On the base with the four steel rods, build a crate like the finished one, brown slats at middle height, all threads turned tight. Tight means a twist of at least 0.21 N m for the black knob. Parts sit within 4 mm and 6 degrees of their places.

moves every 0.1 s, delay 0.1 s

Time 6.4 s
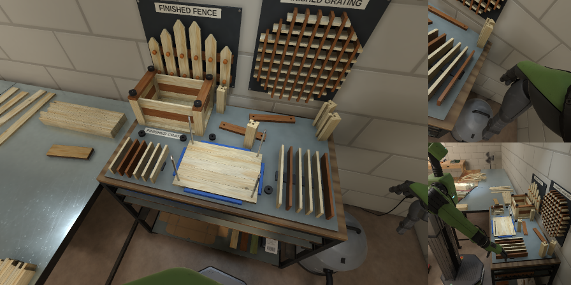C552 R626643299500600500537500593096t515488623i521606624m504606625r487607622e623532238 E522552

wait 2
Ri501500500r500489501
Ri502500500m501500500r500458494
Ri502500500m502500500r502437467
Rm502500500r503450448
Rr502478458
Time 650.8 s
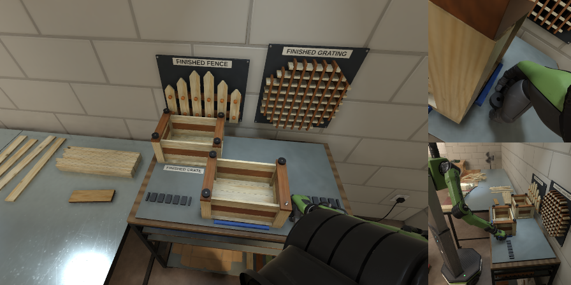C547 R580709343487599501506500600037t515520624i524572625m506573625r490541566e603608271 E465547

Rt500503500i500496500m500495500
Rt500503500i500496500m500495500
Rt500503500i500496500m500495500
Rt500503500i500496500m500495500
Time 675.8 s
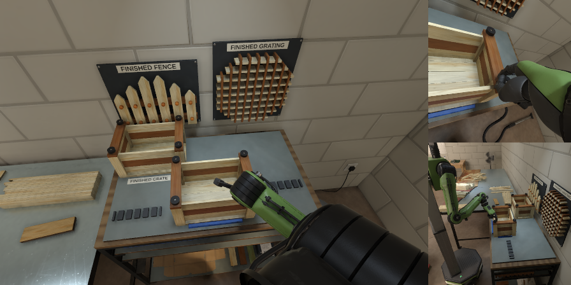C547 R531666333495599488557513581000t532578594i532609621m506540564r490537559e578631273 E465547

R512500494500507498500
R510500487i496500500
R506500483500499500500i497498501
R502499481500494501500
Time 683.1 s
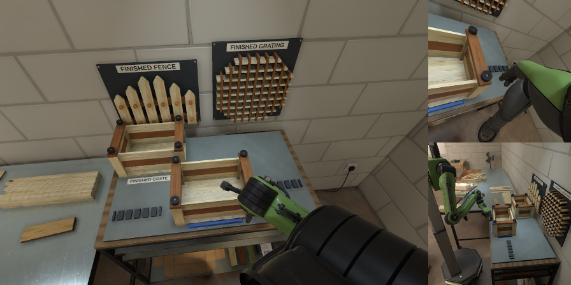C547 R536657324497600491561509579096t515489623i524605625m506604625r490540566e585626272 E465547

R500501503501496499500t500504501i500495501m500495500
R501502507501492498500t500511501i500488500m500488500
R501502508501491498500t500513501i500490500m500488500
R501502508502490498500t500512500i500494499m500488500
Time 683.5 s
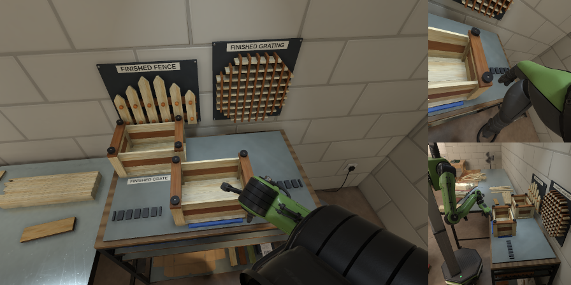C547 R537658326499600492556508582091t515493624i524598627m506600625r490540566e586625272 E465547

R501502510502487497500t500512500i500491499m500488500
R500502512502485496500t500512500i500489500m500488500
R500502512502484496500t500506500i500489500m500490500
R500502512502484496500t500504500i500495500m500495500
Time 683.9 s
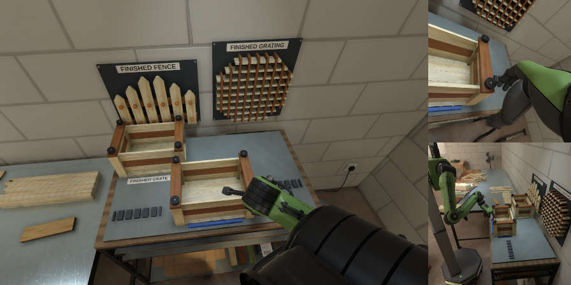C547 R537659331505600495538503593057t515511625i524583625m506582625r490540566e590621274 E465547

R500502512502484496500t500503500i500496500m500497500
R500502511503484496500
R500502511503483495500t500501500
R500502510502483495500t500506499i500496499m500496499r500500499
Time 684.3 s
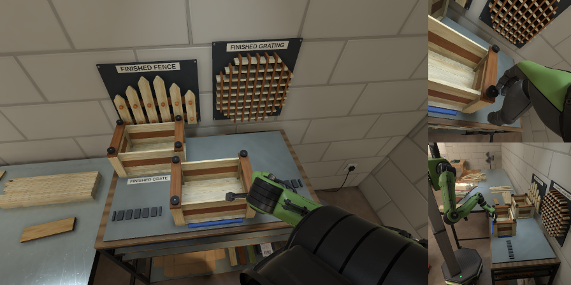C547 R537660336511599500517498598050t515514624i524578626m506578625r490540566e594617276 E465547

R499502510502484495500t500501500i500499500m500499500r501500500
R499501509502485495500t500501500i500501500m500501500r500500501
R499501507502487496500r500500501
R499501505502490497500
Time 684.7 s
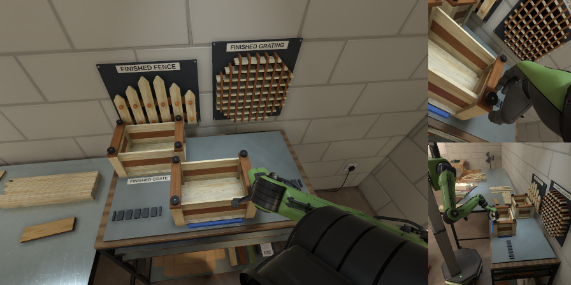C547 R538660340519598507493495600046t515516624i524577625m506577625r490540566e597612278 E465547

R499500505502492498500
R499500504501492498500
R500500502501495498500
R500500501
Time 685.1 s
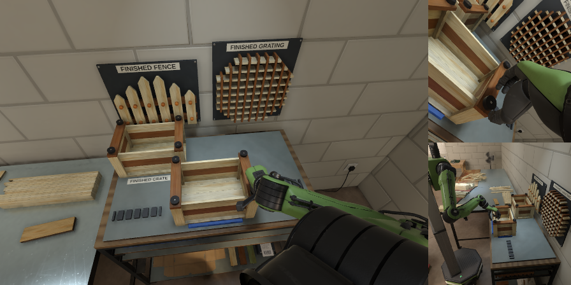C547 R537661343522597512478493597047t515516624i524578625m506578625r490540566e600609280 E465547

hold
hold
R499503499500499501500
R499507499499499501500
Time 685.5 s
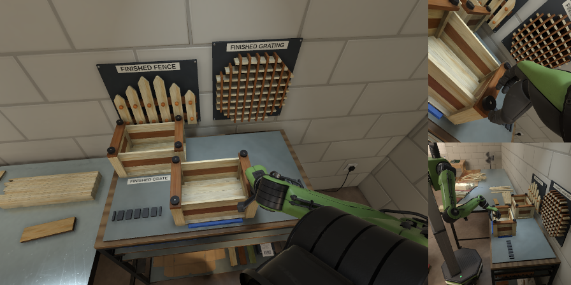C547 R537661343521597512477493597047t515516624i524578625m506578625r490540566e600609280 E465547

R500509500
R500510501499500500500
R500510500499500501500
R499510500499500501500
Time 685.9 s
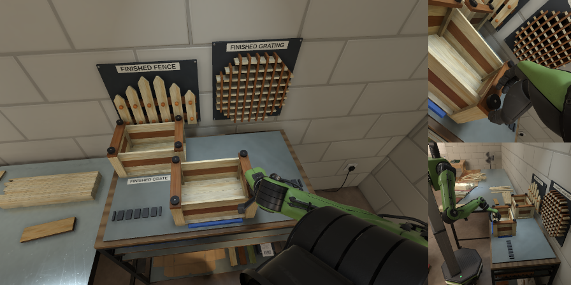C547 R537665343520597511476494597047t515516624i524578625m506578625r490540566e599611278 E465547

R500506500
hold
hold
Rt500504500i500496500m500496500
Rt500505500i500495500m500495500
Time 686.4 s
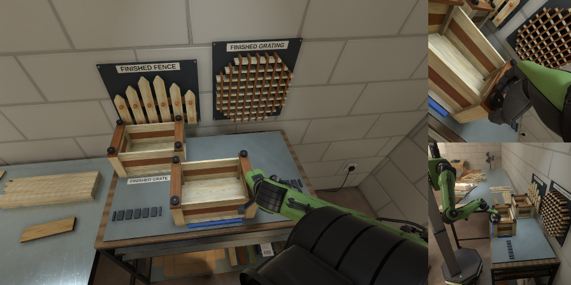C547 R537667343520597510476495597047t515516624i524578625m506578625r490540566e598612277 E465547

Rt500505500i500495500
Rt500504500i500495500m500495500
Rt499504500i500495500m500495500
Rt499504500i500495500m500495500
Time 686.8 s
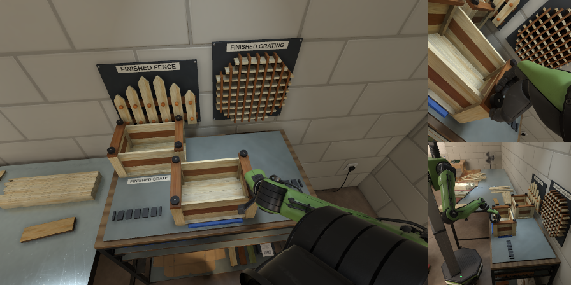C547 R537667343520597510476495597036t516521624i524572625m506573625r490540566e598612277 E465547

Rt500504500i500495500m500495500
Rt500504500i500495500m500495500
Rt500505500i500495500m500495500
Rt501507498i499497499m500497499r500500499
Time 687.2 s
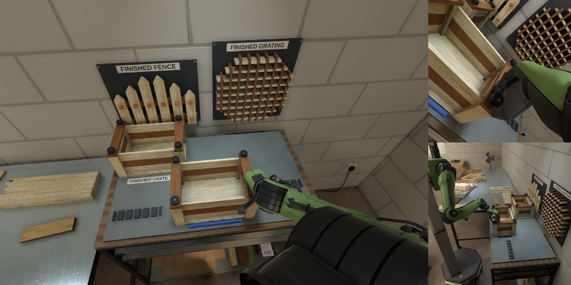C547 R537667343520597510476495597026t515525625i524566626m506566626r490540566e598612277 E465547

Rt502523493i498490497m500490496r500500497
Rt504536485i497483494m499484492
R500500500500501500500t505540482i498480492m499482491r500500497
R500500500500503501500t505540482i497479492m499480491r500500497
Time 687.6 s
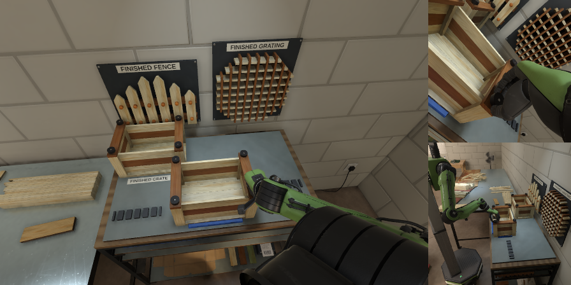C547 R537667343520597510477495597022t515528624i524565625m506565625r490540563e598612277 E465547

R500500500499506502500t504539482r500500497
R500500501499511503500r500500497
R501499501498515504500r500501497
R501499501499516505500
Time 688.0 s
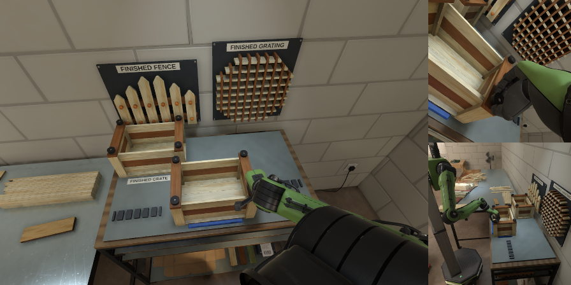C547 R537667343517598506491496600022t515528624i523564625m505565625r490541559e595616276 E465547

R501500501499516505500r500501497
R502499501499516506500
R502500500500516506500
R502500500500516506500r500501499
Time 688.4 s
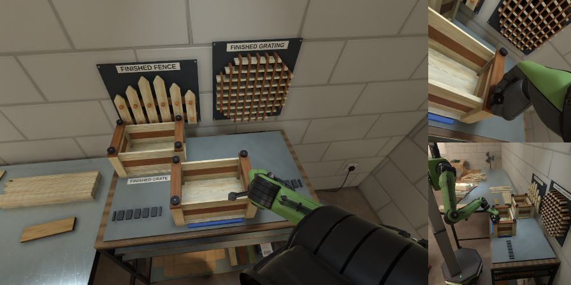C547 R537667343510599502512497599022t515528624i522564625m505565625r490541557e593618276 E465547

R501500500500517506500
R501500500500517506500
R501500500500516505500
R501500499500516505500
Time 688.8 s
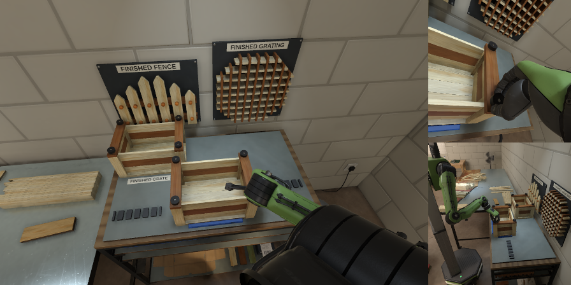C547 R537667343501600500539500592022t515527624i522564625m505564624r490542556e589622277 E465547

R501500499500516505500
R501500499500516504500
R501500499499516504500
R501500499499517503500
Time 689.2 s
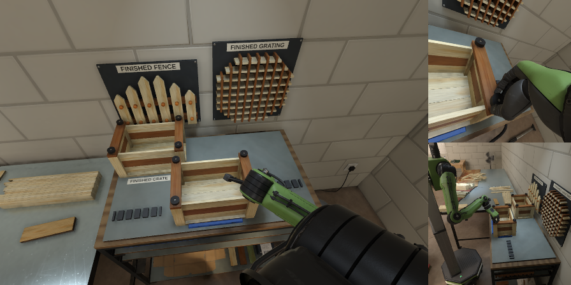C547 R538667343495600500559503580022t515527624i522564625m505564624r490542556e585625277 E465547

R500500499499517503500t503541481m500483493r500501500
R500500499498516502500
R500500499498515502500
R500500499498512501500
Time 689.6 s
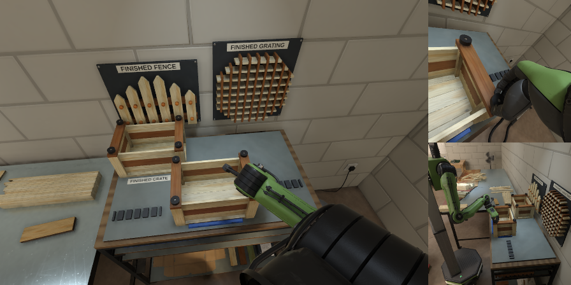C547 R538667343492600500575506566022t514527624i522563625m506564624r490543556e581627279 E465547

R500500498499507501500i499482493
hold
hold
hold
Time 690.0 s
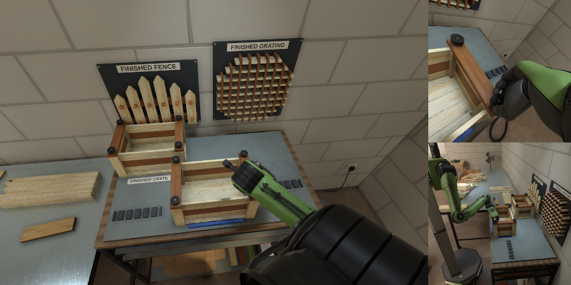C547 R538667343491600500580507559021t513526624i525561625m506564624r490543556e578629280 E465547

R499500499499500500500t506541480i496485494
hold
hold
R499500498500499501500t505533488i497488496m499487496
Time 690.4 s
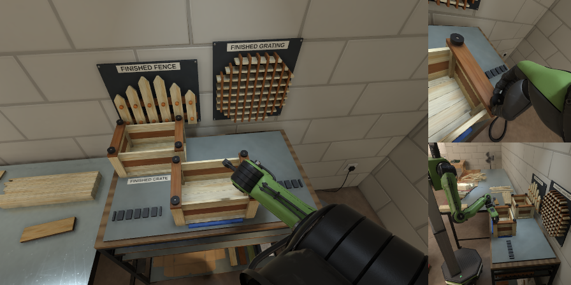C547 R538667343492600499581507559021t513526624i525562625m506564624r490543556e578629280 E465547

R499500498500498501500t502512498i499496499m500495499
R499500498501496500500t500499500i500501500m500501500
R499500498501494500500t500498500i500502500m500502500
R499500498501489500500t499498499i500503500m500503500
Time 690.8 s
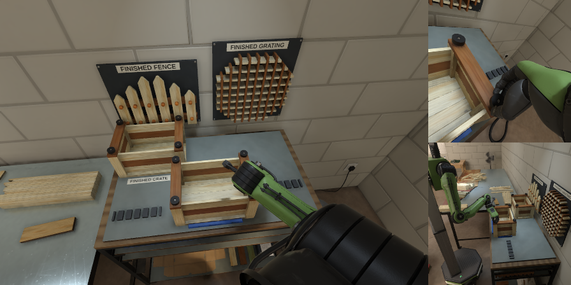C547 R538667343492600500578507563026t514524625i525564625m506566624r490543556e579628279 E465547

R498500499502484499500t499497499i500504500m500504500
R499500499502481498500t501492500i500510500m500510501r500498504
R499500500501481497500t501495500i499509500m500508501r500499505
R498500500501482496500t502498500m500504501r500499505
